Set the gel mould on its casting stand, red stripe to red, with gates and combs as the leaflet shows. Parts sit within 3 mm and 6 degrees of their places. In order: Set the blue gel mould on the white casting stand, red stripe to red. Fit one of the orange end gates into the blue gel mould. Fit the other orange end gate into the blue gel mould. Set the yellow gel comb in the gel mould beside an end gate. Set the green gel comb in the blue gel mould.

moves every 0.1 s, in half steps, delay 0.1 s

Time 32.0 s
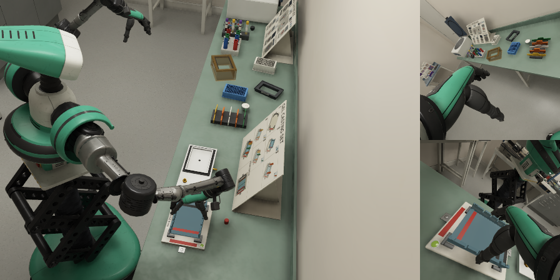C545 R499795449493599491401495516096t515484621i521609623m504608625r487608622l472603603e461720414 L436708617499600500424499435096t515512623i521394624m504394625r487393622l472396602e357714625

R500504500
R498504500
R498506500
R500506500
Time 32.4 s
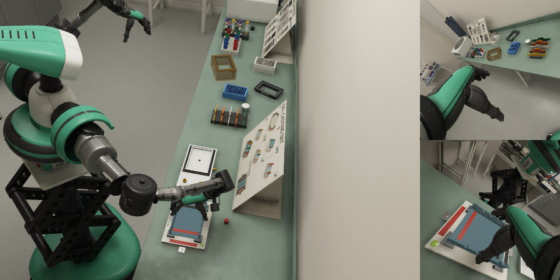C545 R499796449494599491401495516096t515484621i521609623m504608625r487608622l472603603e462721415 L436708617499600500424499435096t515512623i521394624m504394625r487393622l472396602e357714625

R500506500
R500506500
Rt499514504i500495502m500495501r501496501
hold
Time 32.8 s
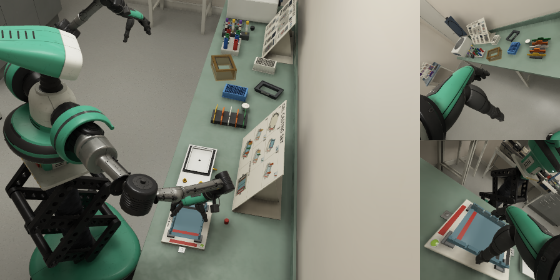C545 R499798449494599491401495516096t515484621i521609623m504608625r487608622l472603603e462721415 L436708617499600500424499435096t515512623i521394624m504394625r487393622l472396602e357714625

hold
R498500500t499510503i500497501m500496500r500498501
Rt500502501i500499500m500499500r500499500
Rt500499500i500501500m500501500r500501500
Rt500499499i500502499m500502499r500502499l500501499
Rt500499499i500504498m500503499r500503498l500502499
Rm500503498r500503498l500503498
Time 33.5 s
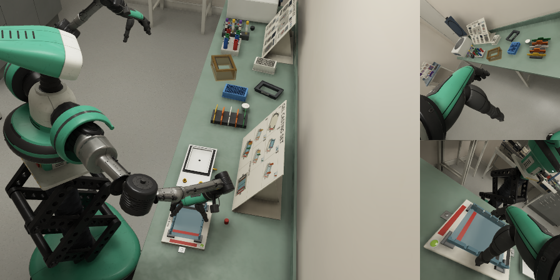C545 R499798449493599491401495516096t515481620i521609623m504609624r487609621l472602604e462721415 L436708617499600500424499435096t515512623i521394624m504394625r487393622l472396602e357714625

Rt500495497i500508494m500506496r500507495l500509494
Rt500495496i500512492m500508495r500509494l500512491
Rl499511492
Ri500503498r500503498
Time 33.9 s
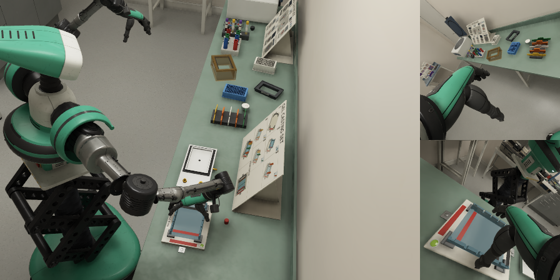C545 R499798449494599491401495516096t515476617i521618617m504617619r487618615l473611598e462721415 L436708617499600500424499435096t515512623i521394624m504394625r487393622l472396602e357714625

Ri500499501
Ri500498501
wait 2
R500492500
R500474500t500501500
